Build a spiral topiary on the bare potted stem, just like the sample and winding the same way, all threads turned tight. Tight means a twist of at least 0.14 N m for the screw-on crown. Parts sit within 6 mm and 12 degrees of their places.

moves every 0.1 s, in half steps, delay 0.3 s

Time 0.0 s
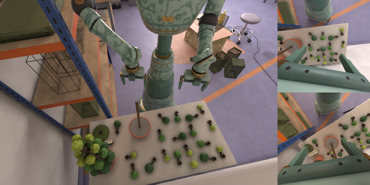C556 R487664373500600500599500484110e440572412 L565663361500600499599500483110e590609430

hold
R503500500
R511502504502502496500
R526506509505506488500
R541508515508508478500
R558510519511512470500
R572508518513518463500
R584504516512524456500
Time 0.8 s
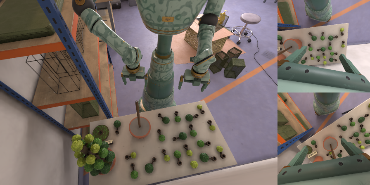C556 R491665374506600502598494481110e441574413 L565664361500600499599500483110e590609430

R591500509513532450500e512540529
R591494499513540444500e514542532
R586486485511548441500e515546540
R571484469511558441500e516550550
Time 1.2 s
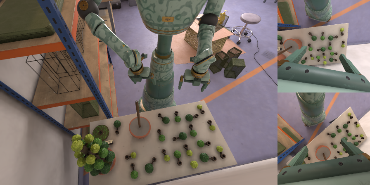C556 R507667378536593507588469465110e443582418 L565664361500600499599500483110e590609430

R546488456512568443500e518552555
R515498443513578447500e517550561
R477514436514588454500e520548567
R437536441519594463500e522546573
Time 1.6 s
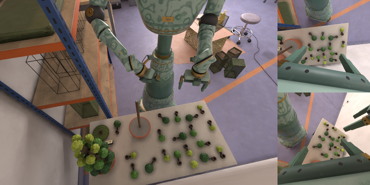C556 R524664373572570493549443434110e447592427 L565664361500600499599500483110e590609430

R398564460524598472500e520540577
R369592490530600480500e520536580
R346614528538600489500e521532581
R336630570543596495500e521526581
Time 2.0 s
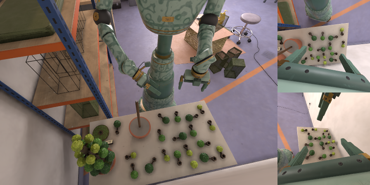C556 R516669360572549451481447418110e452601442 L565664361500600499599500483110e590609430

R338636612548590501500
R351634649552582503500
R368622676554576502500e520510570
R393604689554568502500e518506565
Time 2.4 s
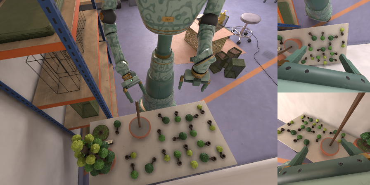C556 R483694369531563429424471441110e456607458 L565664361500600499599500483110e590609430

R418584689551558502500e516502560
R439564679545548501500e514500551
R455546658538540502500e512498542
R470532629531532500500e509498532
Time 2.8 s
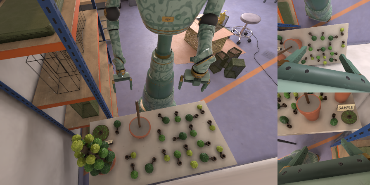C556 R457718407498587451403487481110e459608472 L565664361500600499599500483110e590609430

R484520592523522499500e507498523
R492510556514512498500e506498513
R497504524e504498505
R500500506
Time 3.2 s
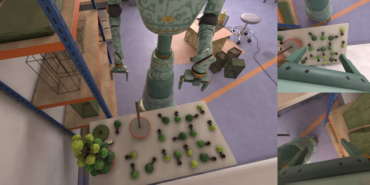C556 R449727439488597477401489505110e461608479 L565664361500600499599500483110e590609430

hold
hold
R501500502
R519506523506504498500
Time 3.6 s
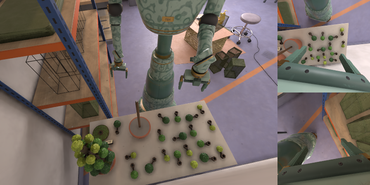C556 R448728443488598481401490508110e462608480 L565664361500600499599500483110e590609430

R563518578517508489500
R603522625527512480500
R598516619526512481500e536500530
R557506567515508490500
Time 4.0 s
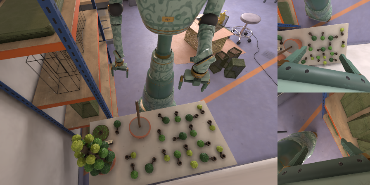C556 R454730451491599487401493511110e464608482 L565664361500600499599500483110e590609430

R519500523
hold
R499500498
hold
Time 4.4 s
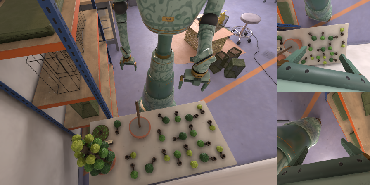C556 R468732467500600500401500516110e469608486 L565663361500600499599500483110e590609430

L500498500500502500500
L496498495498506501500
L490498488497512503500
L482496481495522504500
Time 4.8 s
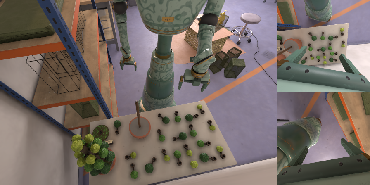C556 R468732467500600500401500516110e469608486 L565664361500600499599500483110e590609430

L477494475493530504500e499496483
L473492471491536505500e496494480
L468490465490544506500e498492473
L464488457488550505500e501490467
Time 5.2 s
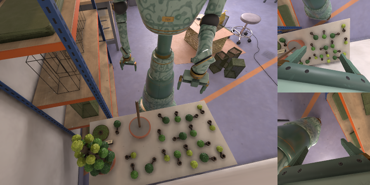C556 R468732467500600500401500516110e469608486 L562663358498600497596501471110e591608428

L460486453484556503500e503488463
L460486450481562503500e505486462
L461484447480568501500e505484459
L461480444477572498500e507482455
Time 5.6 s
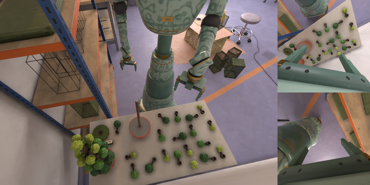C556 R468732467500600500401500516110e469608486 L554660348491599489576500436110e590606420

L463478440475574495500e505478454
L466478437472576495500e505476454
L470476434469576492500e507474452
L476474434468576487500e507472452
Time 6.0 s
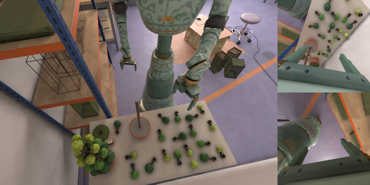C556 R468732467500600500401500516110e469608486 L545657336485597480533485407110e591602410

L483470433467576483500e508468454
L488468429465576480500e508466454
L495468429464574478500e510464455
L502466428464570476500e509464458
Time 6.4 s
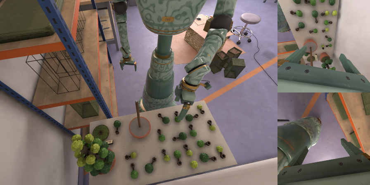C556 R468732467500600500401500516110e469608486 L539651322479592468476464410110e592595400

L508462428463566471500
L513460429461562470500
L517458431464558470500
L523458434466554469500
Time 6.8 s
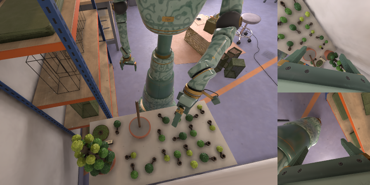C556 R468732467500600500401500516110e469608486 L539644306476586456429453447110e593587390

L525456437467548467500
L526456441469542469500
L527458446471536472500
L527462451474532472500
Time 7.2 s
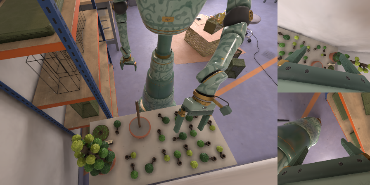C556 R468732467500600500401500516110e469608486 L544635292475579444406465493110e595579383

L525464458478528474500
L520468465481522477500
L518472472483516483500
L515478480488512486500
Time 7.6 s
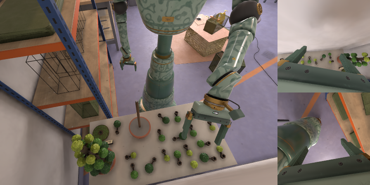C556 R468732467500600500401500516110e469608486 L549627281476572435403487521110e596573379

L510486487492508491500
L505494493
hold
hold
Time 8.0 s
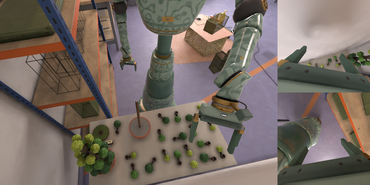C556 R468732467500600500401500516110e469608486 L552622276477569431405499531110e597570378

hold
B500500498
B498499490
B496497478
B494495465
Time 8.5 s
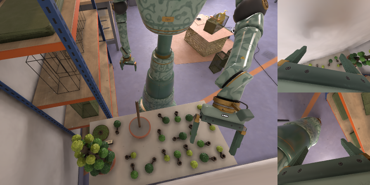C556 R468732467500600500401500516110e469608486 L552622275477568431405500532110e597570377

B492493454
B490492445
B489492437
B488491430
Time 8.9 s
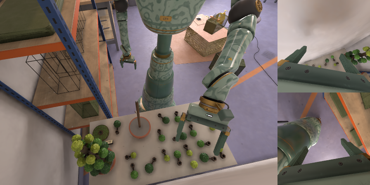C556 R468732477500600500403500526110e470608496 L533622278470568433409500541110e587570375

B487490425
B486490423
B486490423
B486490425
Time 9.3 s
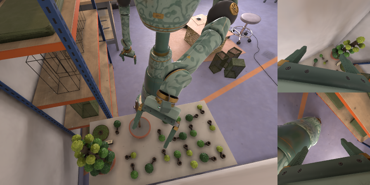C556 R469732497500600500411500545110e476608515 L493622289457568441419500559110e565570374

B487491428
B488492434
B490492442
B492493451
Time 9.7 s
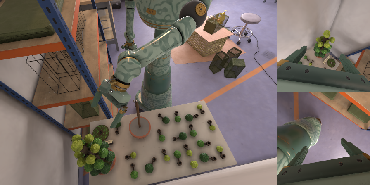C556 R475732517500600500422500562110e484608531 L456622309446568451433500574110e547570376

B494495462
B495496473
B497498486
hold
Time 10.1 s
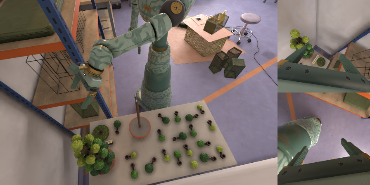C556 R484732533500600500434500575110e497608547 L428622332438568461447500585110e527570382

hold
hold
hold
hold
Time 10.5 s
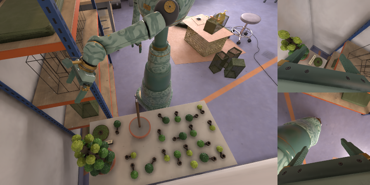C556 R485732535500600500436500577110e499608549 L425622335437568463449500586110e525570383

hold
hold
hold
hold
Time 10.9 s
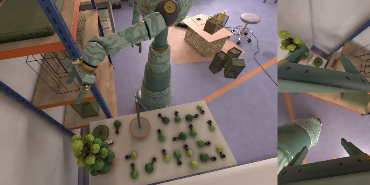C556 R485732535500600500436500577110e499608549 L425622335437568463449500586110e525570383

R500504500e494504502 L500504500
R500514500e487514506 L501512502e500514500
R498524501e484524506 L501524502e502526499
R500532500e484532506 L500534500e502534499
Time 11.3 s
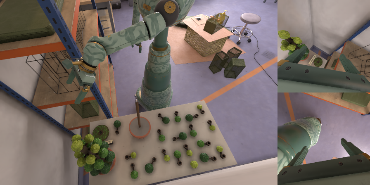C556 R485733535500600500436500577110e498608549 L425622335437568463449500586110e525570383

R500542500e483540499 L500542500e498538501
R500550500e481546487 L500548500e495542504
R500550500e483546483 L500550500e495542504
R501544502e489542493 L500544500e498540501
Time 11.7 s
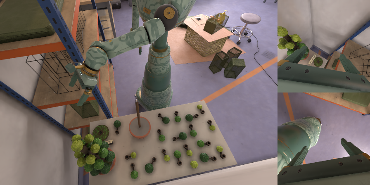C556 R485740535500600500436500577110e494615549 L425629335437568463449500586110e525577383

R500540500e493540501 L500538500e502540499
R500540500e494540502 L502538499e502542499
R501542502e492542499 L502542499e502542499
R500540503e493540504 L500540500e502542499
